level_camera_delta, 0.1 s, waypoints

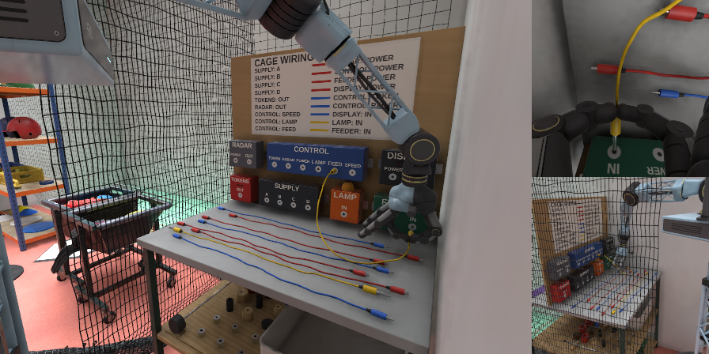R 404 353 746, 8 99 14, -87 0 50, 0, tips 0 -16 158, 30 121 160, 0 4 161, -30 121 160. Base. Camera 390, 0 22 98, 100 0 0

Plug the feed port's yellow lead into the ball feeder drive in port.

R500500500t500513493i500504496m500482487r500503498 B500500500
